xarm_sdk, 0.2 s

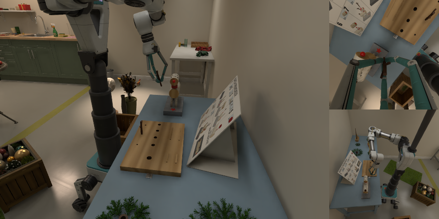R 347 51 200, 24 9 -97, -95 -15 -26, 5, tips 0 -8 199, 8 5 199, -9 5 199. Base. Camera 649 -829 511, -26 85 -46, 95 30 1
arm.set_servo_cartesian([346.7, 50.7, 199.5, -165.1, 2.9, -80.1])
arm.set_gripper_position(27)
arm.move_thumb(0.0, -8.2, 199.1)
arm.move_index(8.0, 4.7, 199.2)
arm.move_middle(-8.5, 5.0, 198.6)
base.move(0.0, 0.0, 0.0)

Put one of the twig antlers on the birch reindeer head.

arm.set_servo_cartesian([357.4, 99.2, 244.0, -160.0, 3.7, -79.3])
arm.set_gripper_position(0)
arm.move_thumb(0.0, -3.5, 197.6)
arm.move_index(1.5, 1.1, 196.7)
arm.move_middle(-3.0, 2.0, 196.4)
base.move(-0.1, 0.0, 0.0)
